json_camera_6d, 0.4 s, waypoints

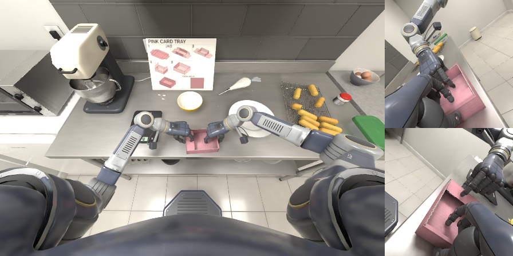R 105 68 694, -4 53 85, -100 4 -7, 28, tips 23 15 125, 20 77 126, 5 40 63, -10 38 59, -21 38 54. L -26 61 662, 28 49 82, -96 21 21, 8, tips 22 -30 124, 21 -65 125, 5 -40 64, -9 -38 59, -20 -38 55. Base. Head 0 58. Camera 640, 0 -53 -85
{"right": {"position": [0.105, 0.068, 0.694], "rotation": [0.073, 0.848, -0.526, -0.997, 0.043, -0.069], "gripper": 0.028, "thumb": [0.023, 0.015, 0.125], "index": [0.020, 0.077, 0.126], "middle": [0.005, 0.040, 0.063], "ring": [-0.010, 0.038, 0.059], "little": [-0.021, 0.038, 0.054]}, "left": {"position": [-0.026, 0.061, 0.662], "rotation": [0.068, 0.844, -0.532, -0.956, 0.207, 0.207], "gripper": 0.008, "thumb": [0.022, -0.030, 0.124], "index": [0.021, -0.065, 0.125], "middle": [0.005, -0.040, 0.064], "ring": [-0.009, -0.038, 0.059], "little": [-0.020, -0.038, 0.055]}, "base": [0.000, 0.000, 0.000], "head": [0.000, 1.013]}

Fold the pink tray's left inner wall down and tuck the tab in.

{"right": {"position": [0.107, 0.070, 0.697], "rotation": [0.063, 0.847, -0.528, -0.997, 0.033, -0.066], "gripper": 0.028, "thumb": [0.026, 0.017, 0.124], "index": [0.021, 0.078, 0.125], "middle": [0.006, 0.040, 0.062], "ring": [-0.010, 0.038, 0.058], "little": [-0.019, 0.038, 0.054]}, "left": {"position": [-0.026, 0.067, 0.674], "rotation": [0.067, 0.848, -0.526, -0.990, 0.122, 0.071], "gripper": 0.011, "thumb": [0.024, -0.025, 0.126], "index": [0.021, -0.065, 0.125], "middle": [0.006, -0.040, 0.064], "ring": [-0.010, -0.038, 0.058], "little": [-0.020, -0.038, 0.054]}, "base": [0.000, 0.000, 0.000], "head": [0.000, 1.009]}
